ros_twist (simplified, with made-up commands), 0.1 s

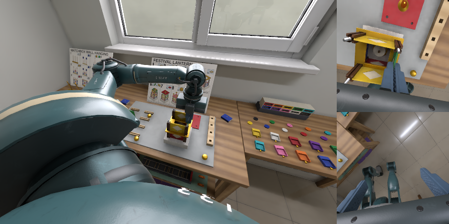R 361 -208 382, 0 0 -100, 0 -100 0, 110. L 399 280 147, 1 0 -100, 50 -86 1, 2. Base. Head 48 42. Camera 85 63 528, 49 56 -67, 75 -66 0

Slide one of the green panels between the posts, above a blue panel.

right_twist: {linear: {x: 0.000, y: 0.000, z: 0.000}, angular: {x: 0.00, y: 0.00, z: 0.00}}
right_gripper: {position: 0.110}
left_twist: {linear: {x: 0.000, y: -0.003, z: -0.020}, angular: {x: 0.00, y: 0.00, z: 0.00}}
left_gripper: {position: 0.000}
cmd_vel: {linear: {x: 0.000, y: 0.000}, angular: {z: 0.00}}
head: {pan: 0.00, tilt: 0.00}
